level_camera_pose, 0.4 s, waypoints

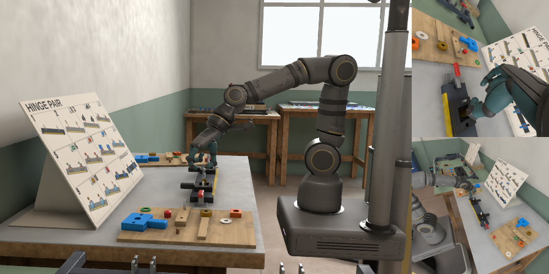R -8 251 965, -6 100 -2, -80 -6 -59, 19, tips 14 17 91, 14 59 91, 6 37 60. Base. Camera 327, 0 17 99, 100 -2 0
R498563491494600498420494441019t500500500i500500500m500500500 B500500500

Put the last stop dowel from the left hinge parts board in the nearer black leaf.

R489564460499600499420499441020i500502500m500500502
